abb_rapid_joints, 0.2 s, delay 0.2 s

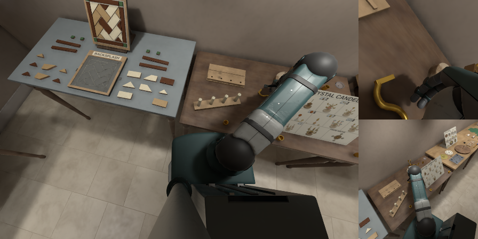R joints 45 66 80 3 -28, 513 -463 47, -22 -17 -96, 91 -39 -14, 30, tips 15 24 124, 24 69 125, 6 70 125. Torso joints 708. Base. Head 0 69. Camera -4 173 873, 36 0 -93, 0 -100 0
MoveAbsJ [45.4,65.5,80.0,2.6,-27.6], vmax, fine, tool0;
g_MoveTo 30.1;
Set_thumb [15.3,24.2,124.1];
Set_index [23.7,69.1,125.3];
Set_middle [6.1,69.5,125.0];
Set_torso [707.6];
Set_base [0.0,0.0,0.0];
Set_head [0.0,68.7];

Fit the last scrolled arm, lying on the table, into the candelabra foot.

MoveAbsJ [45.5,69.7,77.0,1.5,-27.7], vmax, fine, tool0;
g_MoveTo 30.3;
Set_thumb [15.4,24.0,124.1];
Set_index [23.7,68.5,125.4];
Set_middle [6.1,69.8,125.1];
Set_head [0.0,68.6];
